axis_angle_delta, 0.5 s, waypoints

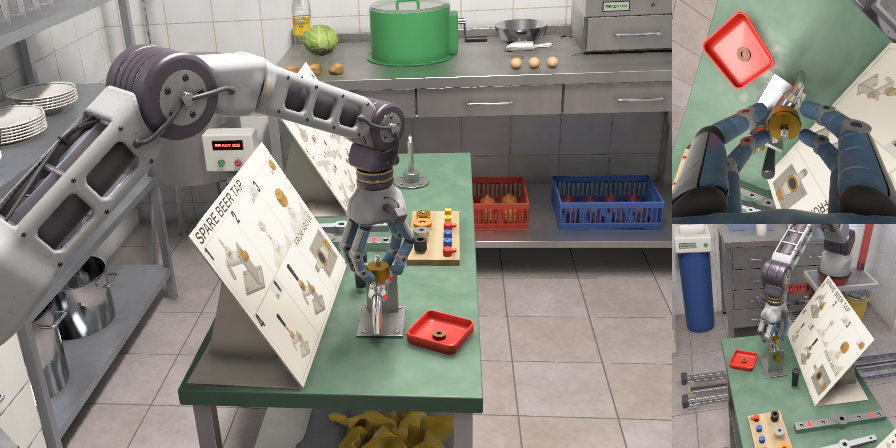R 781 -464 123, -1 1 -100, -54 84 1, 36, tips 18 -26 146, 18 26 147, -18 26 147, -18 -26 147. Camera -429 -574 754, 90 13 -41, 11 -99 -7

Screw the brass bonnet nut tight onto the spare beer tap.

position: 0.0 0.0 0.0; rotation: -0.91 -0.04 -0.42 0.1; gripper: 2.4; thumb: 0.0 0.6 0.0; index: 0.0 -0.7 0.0; middle: 0.0 -0.7 0.0; ring: 0.0 0.9 0.0
